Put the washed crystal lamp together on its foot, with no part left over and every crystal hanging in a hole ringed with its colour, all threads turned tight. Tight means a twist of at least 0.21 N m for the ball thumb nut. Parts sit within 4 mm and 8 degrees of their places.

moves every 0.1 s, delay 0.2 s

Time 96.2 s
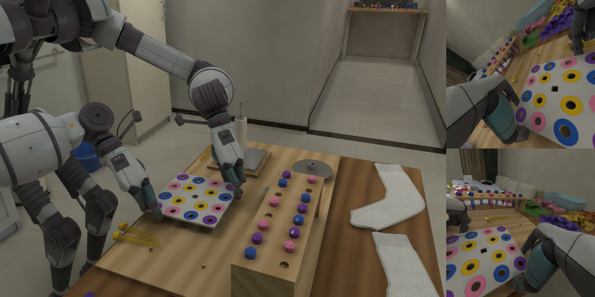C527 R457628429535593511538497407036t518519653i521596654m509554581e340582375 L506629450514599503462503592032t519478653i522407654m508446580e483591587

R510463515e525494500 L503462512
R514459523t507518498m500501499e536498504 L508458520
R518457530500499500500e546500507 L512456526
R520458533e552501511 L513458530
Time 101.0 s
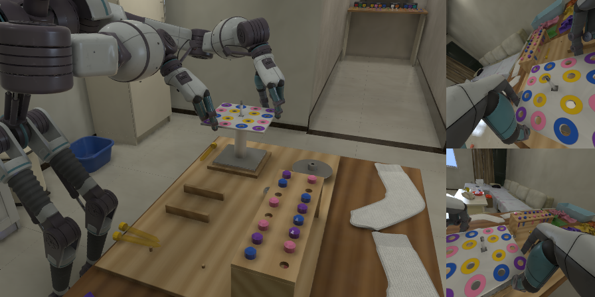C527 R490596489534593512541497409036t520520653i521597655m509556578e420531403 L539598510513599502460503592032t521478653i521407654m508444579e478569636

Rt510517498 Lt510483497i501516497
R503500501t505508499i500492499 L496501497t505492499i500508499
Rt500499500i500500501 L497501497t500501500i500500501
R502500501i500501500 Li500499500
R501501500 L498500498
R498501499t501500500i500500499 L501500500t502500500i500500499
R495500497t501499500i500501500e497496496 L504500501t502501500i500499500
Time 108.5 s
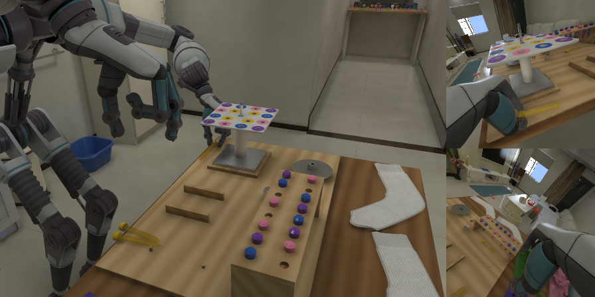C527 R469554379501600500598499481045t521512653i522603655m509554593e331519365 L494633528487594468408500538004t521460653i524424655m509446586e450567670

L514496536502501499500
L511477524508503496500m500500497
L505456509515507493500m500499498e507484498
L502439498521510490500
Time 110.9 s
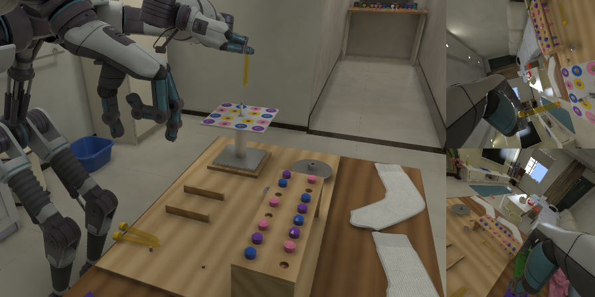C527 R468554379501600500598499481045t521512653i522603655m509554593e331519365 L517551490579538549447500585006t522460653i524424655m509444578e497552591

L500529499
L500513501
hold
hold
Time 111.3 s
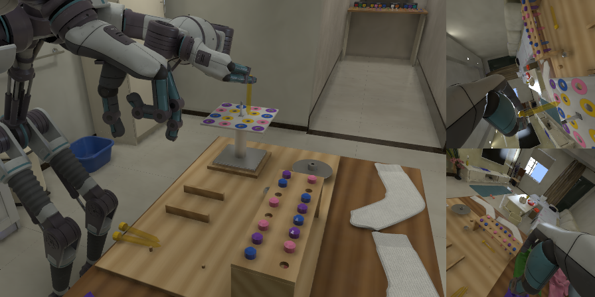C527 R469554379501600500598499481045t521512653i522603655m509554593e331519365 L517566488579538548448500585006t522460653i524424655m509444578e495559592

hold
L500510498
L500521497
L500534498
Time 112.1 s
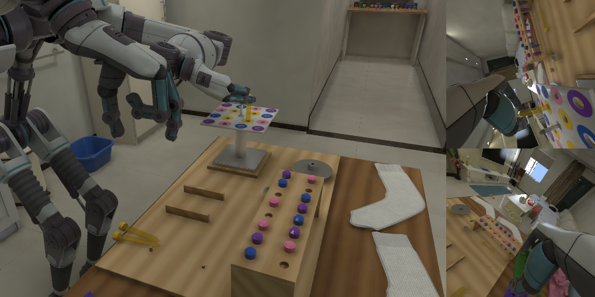C527 R469554379501600500598499481045t521512653i522603655m509554593e331519365 L517581487579538548448500585006t522460653i524424655m509444578e494565592

L499526500500501500500
L500513500
R500500500 L500505500
hold
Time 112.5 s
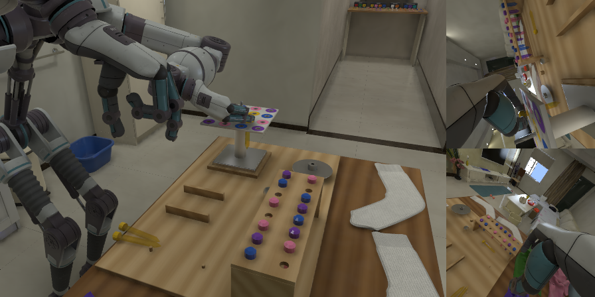C527 R469554379501600500598499481045t521512653i522603655m509554593e331519365 L517594487579538548448500586006t522460653i524424655m509444578e492571594

hold
R496507504499497501500t500504500i500496500 L500499500t501494499i501506499
R491516510497493502500t500507500i500493500 L500498500t500499500i500501500
R484530520493487503500t500510500i500490500e488507499 Lt500501500i500499500
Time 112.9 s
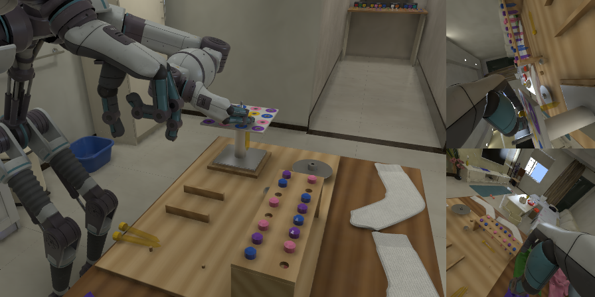C527 R468555380500600499598499482045t521513653i522602655m509554593e331519365 L517594487579538547448501586006t522460653i524424655m509444578e491571594

R478541528489481503500t500511500i500489500e484509499 L500497500
R473548533487477503500t500510500i501489500e482511500 L500490500t500501500i500499500
R471550534486475502500t500510500i501490500e481514500 L500481500500500501500i500499500
R471549533485473501500t500509500i501495500e480515500 L501462502498499504500t500505500i499495500m500500501
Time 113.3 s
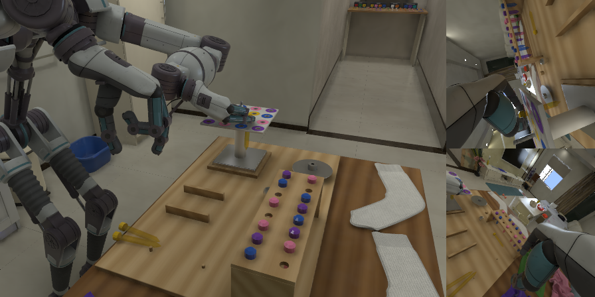C527 R460569389498599485600502505026t521525653i522589655m509554593e326522365 L517592487579538547449501586009t522462653i524423655m509444578e492570594

R471547532485473499500t500503500i500496500e479514501 L503445506495498509500t500507500i499493500m500500502
R471547532486473498500t500503500i500498500e480514502 L505434515491498513500t500505500m500502508
R471548532486473497500t500502499i500496499e478515502 L508435525489498516500m500502510
R471548531486473496500t500501500i500499500e477516503 L512441539488497518500m500503506
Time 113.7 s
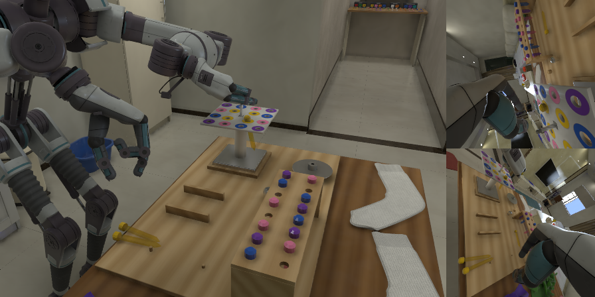C527 R449589401508593465591507540016t521532653i523583655m509554593e317528365 L518574490574549546447500585017t522468653i523416655m509445581e494562596

R471549531487473494500t500503499i500497499e475515504 L516450549488497519500m500502505
R469550531488474493500t501509498i501492498m500500497 L519461559487497519500m500500503
R468551532489474492500t500500501i500501500m499500500 L521471564486497519500m500498504
R470548530490476492500t500502500i500499500 L522481568486497520500m500499502
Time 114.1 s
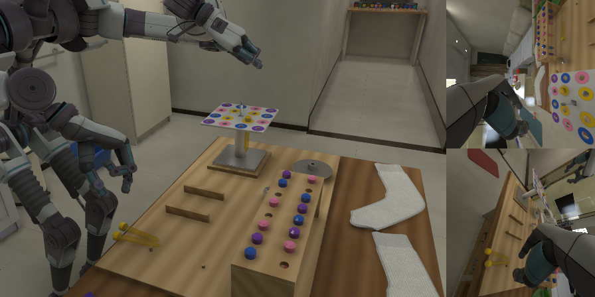C527 R439608413530584455571512569010t522536652i523579654m509554592e308534367 L523554507557573538444500583017t522468653i523415655m509448590e491555614

R473543526492480492500t499495501i499505502m500500502 L522488570486497520500m500499502e467493570
R481532518495486495500 L523496571486497520500e462492569
R488520511498492497500 L523500570486497519500e459491565
R495509505499496499500i500501500 L523506570487497518500
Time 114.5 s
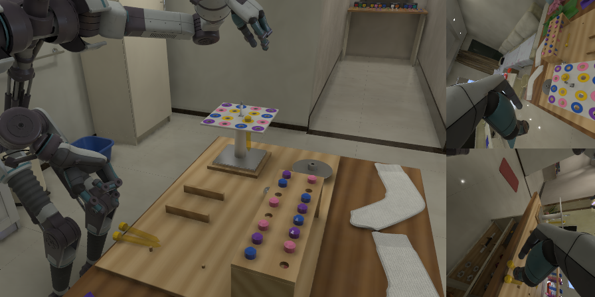C527 R429624423551574456551515585012t521535653i523581655m509554593e300539369 L531549534533592523441501581017t522468653i523415655m509446592e479552642

L522508569487497517500
L520511564488498515500
L518511557490498513500
L513510541493499509500
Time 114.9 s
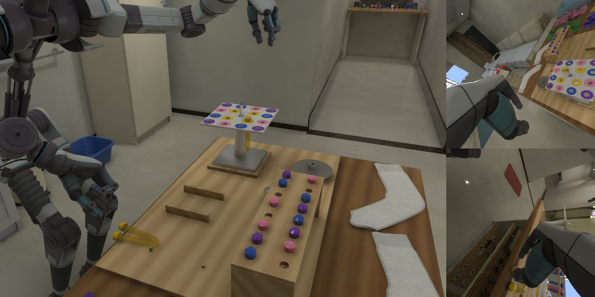C527 R428627425554573458548515587014t521534653i523582655m509554593e299540369 L538551558511599508438501579018t522468653i523415655m509446593e466549660

L508507526496499505500
L504504511
R500501500 L502501503500499501500
hold
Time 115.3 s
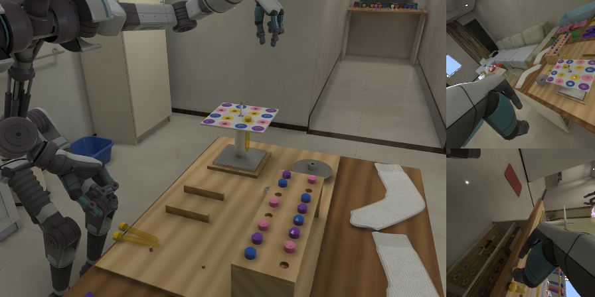C527 R428627425553573458548515586014t521534653i523582655m509554593e299540369 L542555573500600499437501578018t522468653i523415655m509446593e455545671

L500500499500500500500
L500500500
hold
hold
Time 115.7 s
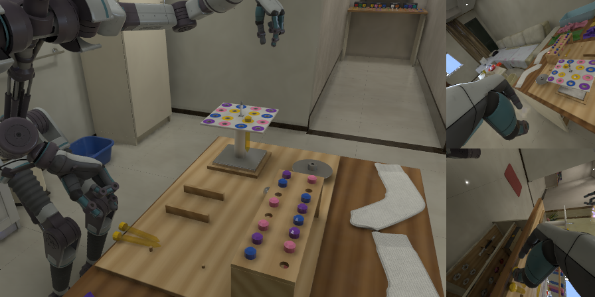C527 R428627425553573458548515586014t521534653i523582655m509554593e299540369 L543555573500600499437501578018t522468653i523415655m509446593e455545671

R505505497
R511511493501500500500
R516517490
R519517489
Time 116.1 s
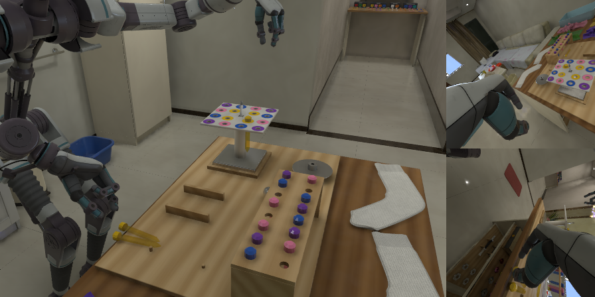C527 R430629424553573458548515586014t521534653i523582655m509554593e301540368 L542555573500600499437501578018t522468653i523415655m509446593e455545671

R518513490 L500500500
R515508492
R508503495
hold
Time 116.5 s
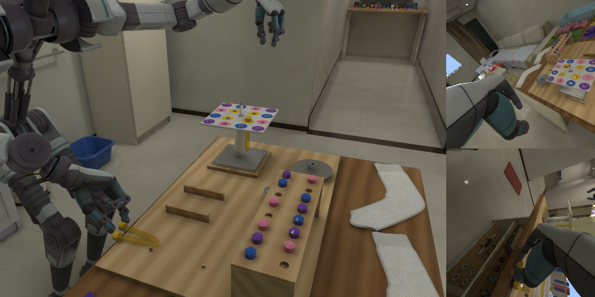C527 R436634420553574458548514587014t521534653i523582655m509554593e307542367 L543555573500600499437501578018t522468653i523415655m509446593e455545671

R500499499
hold
hold
hold
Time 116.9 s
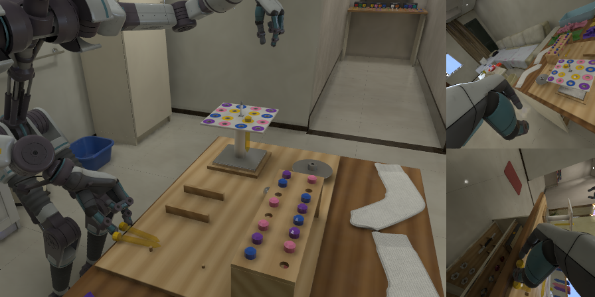C527 R437634419553574458548514587014t521534653i523582655m509554593e309542367 L542555573500600499437501578018t522468653i523415655m509446593e455545671

hold
hold
hold
hold
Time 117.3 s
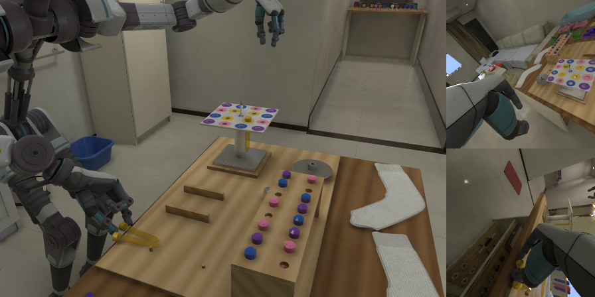C527 R437634419553574458548514587014t521534653i523582655m509554593e309542367 L542555573500600499437501578018t522468653i523415655m509446593e455545671

hold
Rt500501500i500499500
Rt500504500i500495500
Rt500505500
Ri500495500
Rt500504500i501495500
Rt500504500i501494500
